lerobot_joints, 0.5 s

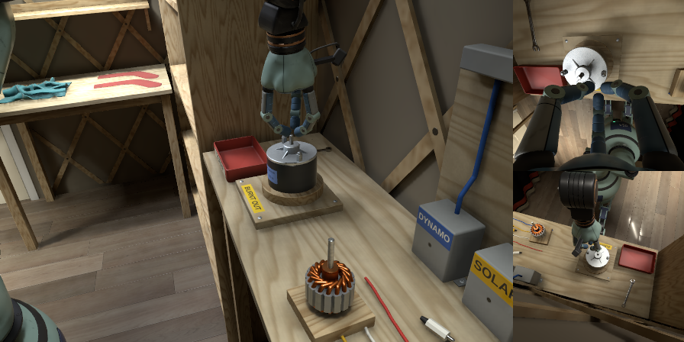R joints -10 12 82 5 68 129, 509 109 174, 10 13 -99, -51 -84 -16, 10, tips 0 -15 144, 11 6 143, -11 6 143. Torso joints 151. Base. Camera 286 -496 442, 21 85 -48, 96 -27 -6
{"j1.pos": -9.5, "j2.pos": 12.0, "j3.pos": 81.8, "j4.pos": 4.8, "j5.pos": 68.0, "j6.pos": 129.2, "grip.pos": 7, "thumb_x.pos": 0.0, "thumb_y.pos": -14.7, "thumb_z.pos": 144.2, "index_x.pos": 10.6, "index_y.pos": 6.2, "index_z.pos": 143.4, "middle_x.pos": -10.6, "middle_y.pos": 6.0, "middle_z.pos": 143.4, "t1.pos": 150.6, "forward.pos": 0.0, "left.pos": 0.0, "turn_left.pos": 0.0}

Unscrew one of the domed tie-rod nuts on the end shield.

{"j1.pos": -8.7, "j2.pos": 18.3, "j3.pos": 77.0, "j4.pos": 5.0, "j5.pos": 72.4, "j6.pos": 131.7, "grip.pos": 15, "thumb_x.pos": 0.0, "thumb_y.pos": -19.2, "thumb_z.pos": 145.9, "index_x.pos": 16.0, "index_y.pos": 9.5, "index_z.pos": 146.7, "middle_x.pos": -16.0, "middle_y.pos": 9.6, "middle_z.pos": 146.8, "t1.pos": 150.6, "forward.pos": 0.0, "left.pos": 0.0, "turn_left.pos": 0.0}
